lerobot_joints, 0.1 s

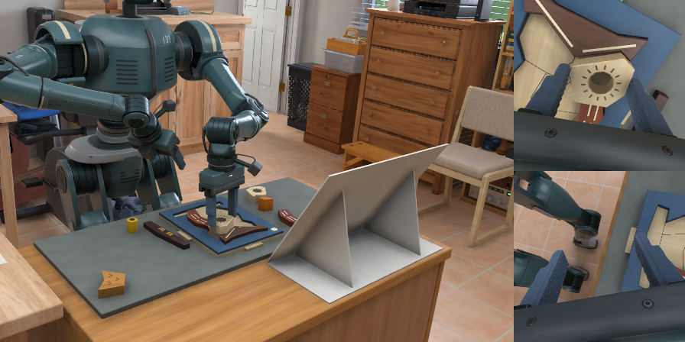R joints 92 49 -106 121 -61 50 -60, 315 -54 149, -29 58 -76, 90 44 0, 73. L joints 61 -1 -62 66 -132 99 67, 519 -29 69, 7 1 -100, 20 -98 0, 63. Torso joints 420. Base. Camera 1456 -781 633, -69 63 -35, 65 76 7
{"right_j1.pos": 92.3, "right_j2.pos": 48.5, "right_j3.pos": -106.4, "right_j4.pos": 121.0, "right_j5.pos": -61.2, "right_j6.pos": 50.3, "right_j7.pos": -59.7, "right_grip.pos": 67, "left_j1.pos": 61.1, "left_j2.pos": -1.1, "left_j3.pos": -62.0, "left_j4.pos": 65.8, "left_j5.pos": -132.2, "left_j6.pos": 99.1, "left_j7.pos": 66.8, "left_grip.pos": 57, "t1.pos": 420.1, "forward.pos": 0.0, "left.pos": 0.0, "turn_left.pos": 0.0}

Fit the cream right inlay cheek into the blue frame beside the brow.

{"right_j1.pos": 92.3, "right_j2.pos": 48.5, "right_j3.pos": -106.4, "right_j4.pos": 121.0, "right_j5.pos": -61.2, "right_j6.pos": 50.3, "right_j7.pos": -59.7, "right_grip.pos": 67, "left_j1.pos": 60.5, "left_j2.pos": -1.2, "left_j3.pos": -62.4, "left_j4.pos": 65.2, "left_j5.pos": -132.5, "left_j6.pos": 98.1, "left_j7.pos": 66.6, "left_grip.pos": 48, "t1.pos": 420.1, "forward.pos": 0.0, "left.pos": 0.0, "turn_left.pos": 0.0}
